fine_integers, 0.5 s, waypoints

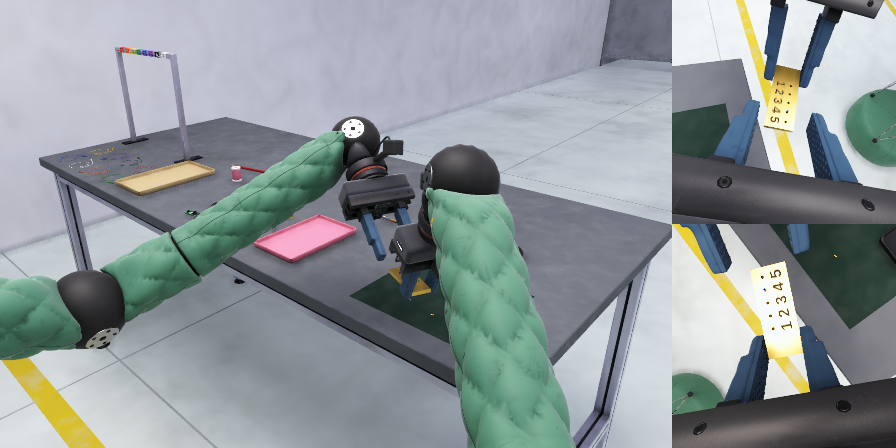R 916 120 140, 13 40 -91, 95 -31 0, 30. L 939 192 167, -24 -75 -61, -95 31 0, 44. Camera 396 -354 550, 56 72 -41, 78 -62 -2
91596,12014,13988,-23001,-16721,-5061,2977,93857,19190,16697,13619,-18747,6704,4441

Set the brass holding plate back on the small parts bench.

91525,12023,14002,-22988,-16723,-5074,8,93017,16554,14669,13638,-18733,6720,4441
